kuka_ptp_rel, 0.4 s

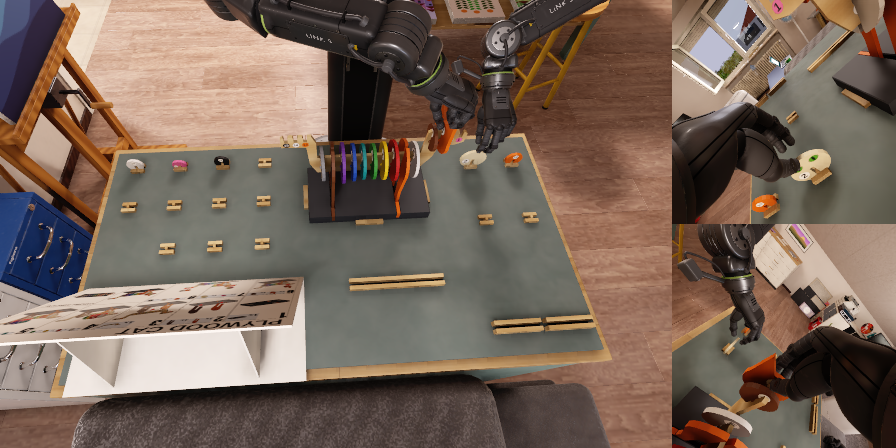R joints 65 12 -78 82 86 -55 -36, 478 122 233, 4 9 -99, -10 99 9, 4, tips 12 30 105, 20 47 106, 5 48 105, -9 36 47, -18 35 43. L joints 45 65 -101 122 -14 -63 106, 398 248 87, 18 2 -98, -98 -9 -19, 16, tips 13 -25 105, 20 -53 106, 5 -53 106, -8 -34 55, -19 -34 49. Torso joints 911. Base. Camera 931 -64 710, -46 0 -89, -3 100 1

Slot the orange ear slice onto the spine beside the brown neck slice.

R: PTP_REL {A1 0.90, A2 0.12, A3 0.48, A4 0.84, A5 0.21, A6 -0.84, A7 1.04}
R: GRIP(12.0)
R: SET_thumb({thumb_x -0.2, thumb_y -3.3, thumb_z 0.3})
R: SET_index({index_x 0.2, index_y 4.3, index_z 0.2})
R: SET_middle({middle_x 0.0, middle_y 3.0, middle_z 0.2})
L: GRIP(15.6)
